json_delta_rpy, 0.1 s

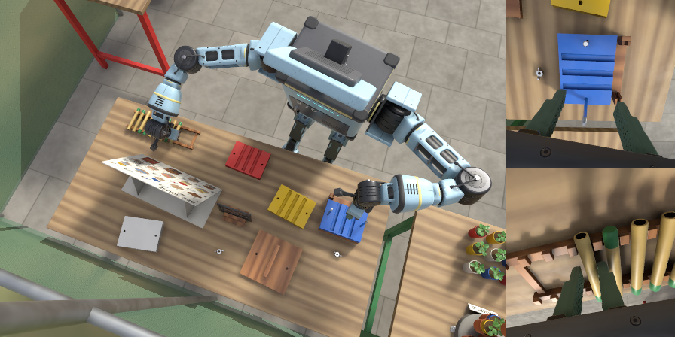R 413 -554 30, -34 -7 -94, 20 -98 0, 20. L 360 297 224, 1 -1 -100, -100 0 -1, 62. Base. Camera 792 177 1540, -27 -20 -94, -53 85 -3

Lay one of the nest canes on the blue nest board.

{}
